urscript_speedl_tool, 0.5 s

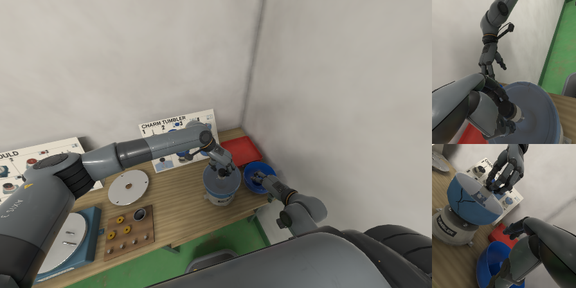R 207 617 279, -7 94 33, -50 -32 81, 96, tips 17 -13 122, 29 106 123, 6 107 125, -13 40 67. L 22 553 331, -1 100 0, -96 -1 29, 39, tips 16 -19 124, 26 -75 125, 6 -74 124, -13 -40 66. Base. Head -14 49. Camera 771, 0 75 66, 100 0 0

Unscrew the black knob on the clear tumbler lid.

speedl(in_tool([0.000, 0.000, 0.000, 0.00, 0.00, 0.00]), a=5) # right
rq_move(0) # right
set_thumb([0.000, 0.000, 0.000]) # right
set_index([0.000, 0.000, 0.000]) # right
set_middle([0.000, 0.000, 0.000]) # right
set_ring([0.000, 0.000, 0.000]) # right
speedl(in_tool([-0.004, -0.004, -0.002, 0.00, -0.02, 2.01]), a=5) # left
rq_move(163) # left
set_thumb([0.002, -0.007, 0.000]) # left
set_index([0.000, 0.000, 0.000]) # left
set_middle([0.000, 0.006, 0.000]) # left
set_ring([0.000, 0.000, 0.000]) # left
set_base([0.000, 0.000, 0.000])
set_head([0.00, 0.00])
